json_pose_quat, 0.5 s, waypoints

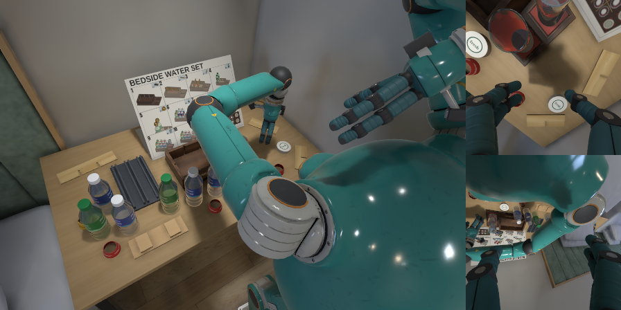R 107 92 525, 32 54 -78, -59 76 28, 126, tips 0 -75 146, 12 74 147, -12 74 147. L 471 -36 113, 1 0 -100, 82 -57 1, 68, tips 0 43 146, 12 -42 147, -12 -42 146. Base. Camera -110 411 775, 58 -32 -75, -39 -92 9
{"right": {"position": [0.107, 0.092, 0.525], "rotation": [0.246, -0.265, 0.904, 0.227], "gripper": 0.126, "thumb": [0.000, -0.075, 0.146], "index": [0.012, 0.074, 0.147], "middle": [-0.012, 0.074, 0.147]}, "left": {"position": [0.471, -0.036, 0.113], "rotation": [0.005, 0.887, 0.461, 0.006], "gripper": 0.068, "thumb": [0.000, 0.043, 0.146], "index": [0.012, -0.042, 0.147], "middle": [-0.012, -0.042, 0.146]}, "base": [0.000, 0.000, 0.000]}

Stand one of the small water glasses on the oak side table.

{"left": {"position": [0.479, 0.060, 0.132], "rotation": [0.002, 0.887, 0.461, 0.004], "thumb": [0.000, 0.044, 0.145], "middle": [-0.012, -0.041, 0.146]}}
